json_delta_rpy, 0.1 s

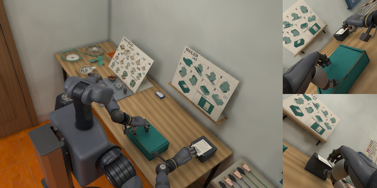R 569 -241 85, 81 -7 -58, 57 -5 82, 31, tips 15 24 125, 21 70 126, 4 70 125, -12 70 121, -28 72 109. L 422 28 109, 23 -9 -97, -90 36 -24, 51, tips 15 -14 124, 21 -79 125, 4 -80 126, -12 -80 122, -27 -82 110. Base. Camera -234 -599 1211, 53 54 -66, 77 -64 9

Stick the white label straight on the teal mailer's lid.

{"left": {"position": {"x": 2.8, "y": 7.5, "z": 1.5}, "rotation": {"roll": 0.3, "pitch": 0.9, "yaw": -3.0}}}
